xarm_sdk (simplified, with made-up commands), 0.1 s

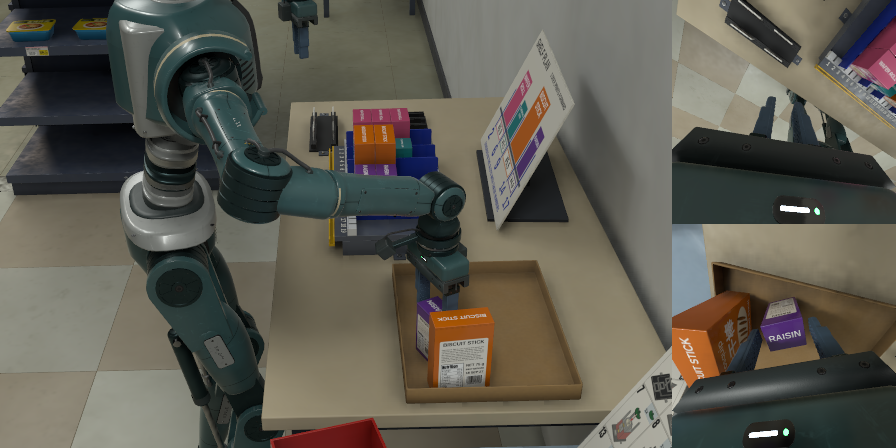R 341 -483 944, 1 1 -100, -20 98 1, 66. L 315 330 1102, 0 0 -100, 12 -99 0, 24. Base. Camera -88 -1566 1797, 21 83 -51, 97 -26 -3
right.set_servo_cartesian([341.4, -482.9, 944.1, 179.7, 0.5, -168.8])
right.set_gripper_position(509)
left.set_servo_cartesian([315.4, 330.3, 1102.3, 180.0, 0.0, 6.6])
left.set_gripper_position(186)
base.move(0.0, 0.0, 0.0)

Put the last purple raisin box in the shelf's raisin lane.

right.set_servo_cartesian([341.0, -482.3, 944.0, 179.7, 0.5, -168.8])
right.set_gripper_position(347)
left.set_servo_cartesian([315.4, 330.3, 1102.3, 180.0, 0.1, 6.7])
